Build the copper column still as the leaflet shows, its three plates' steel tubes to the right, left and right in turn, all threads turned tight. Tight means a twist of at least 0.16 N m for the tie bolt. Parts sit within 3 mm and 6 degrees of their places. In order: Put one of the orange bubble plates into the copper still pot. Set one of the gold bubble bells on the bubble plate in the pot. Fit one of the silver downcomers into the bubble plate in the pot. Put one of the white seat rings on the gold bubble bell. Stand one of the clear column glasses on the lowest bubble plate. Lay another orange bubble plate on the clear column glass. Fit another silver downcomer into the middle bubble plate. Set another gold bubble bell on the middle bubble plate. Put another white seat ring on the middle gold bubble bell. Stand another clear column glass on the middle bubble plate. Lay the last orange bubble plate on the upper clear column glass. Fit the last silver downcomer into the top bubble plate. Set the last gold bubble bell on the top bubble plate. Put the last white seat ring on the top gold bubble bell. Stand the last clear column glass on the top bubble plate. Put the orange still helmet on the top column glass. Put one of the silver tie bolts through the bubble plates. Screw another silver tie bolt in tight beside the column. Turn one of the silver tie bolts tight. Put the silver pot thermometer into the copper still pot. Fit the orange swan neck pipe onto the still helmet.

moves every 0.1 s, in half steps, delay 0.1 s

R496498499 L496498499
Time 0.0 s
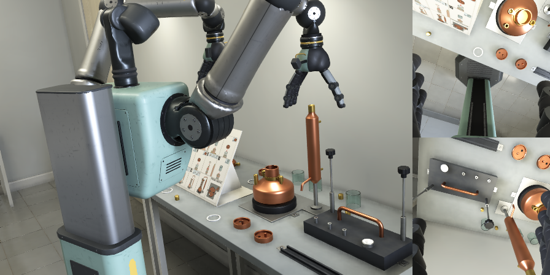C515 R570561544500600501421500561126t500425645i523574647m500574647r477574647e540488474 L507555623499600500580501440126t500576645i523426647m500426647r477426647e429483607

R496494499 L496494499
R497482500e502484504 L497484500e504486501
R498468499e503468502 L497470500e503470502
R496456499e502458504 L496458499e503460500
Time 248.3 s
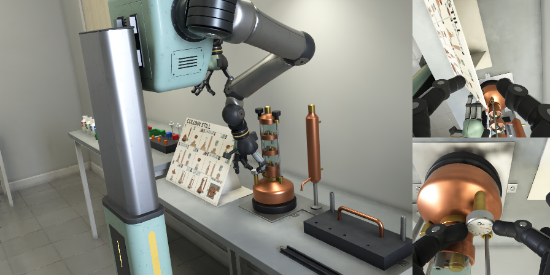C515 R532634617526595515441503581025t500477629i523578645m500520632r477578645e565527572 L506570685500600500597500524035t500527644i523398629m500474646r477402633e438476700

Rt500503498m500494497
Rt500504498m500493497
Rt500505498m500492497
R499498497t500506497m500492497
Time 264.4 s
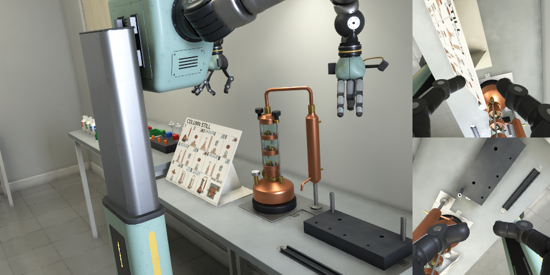C515 R596570547500600500466500406024t500478629i523602629m500520630r477603629e581472480 L506570685500600500597500524035t500527644i523398629m500474646r477402633e438476700

hold
hold
hold
hold
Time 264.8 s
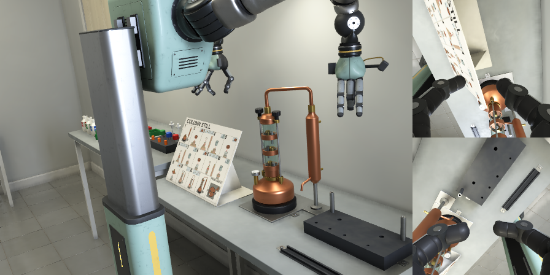C515 R596570547500600500466500406024t500478629i523602629m500520630r477603629e581472480 L506570685500600500597500524035t500527644i523398629m500474646r477402633e438476700

done
